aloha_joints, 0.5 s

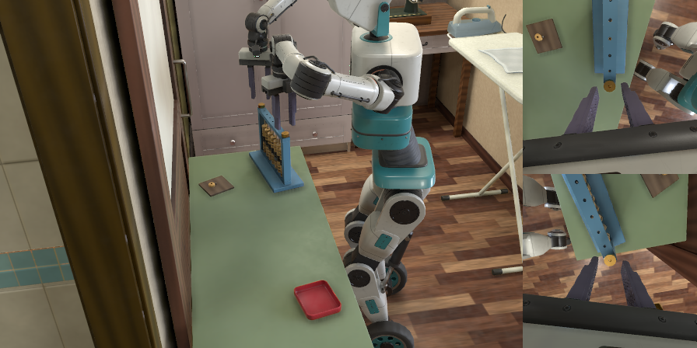R joints 137 8 -132 88 -38 68 146, 457 -49 248, 0 1 -100, 100 -7 0, 42. L joints 125 45 -105 122 -64 87 -161, 348 165 248, 0 0 -100, -81 -59 0, 42. Torso joints 362. Base. Camera 141 1799 1081, 15 -84 -53, -99 -14 -5
[2.178, 0.785, -1.827, 2.128, -1.115, 1.514, -2.814, 0.33, 2.384, 0.133, -2.303, 1.540, -0.662, 1.192, 2.547, 0.33, 0.362, 0.000, 0.000, 0.000]

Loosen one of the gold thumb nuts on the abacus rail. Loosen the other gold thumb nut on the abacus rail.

[2.112, 0.789, -1.859, 2.167, -1.198, 1.457, -2.787, 0.28, 2.340, 0.121, -2.331, 1.579, -0.696, 1.113, 2.567, 0.28, 0.362, 0.000, 0.000, 0.000]
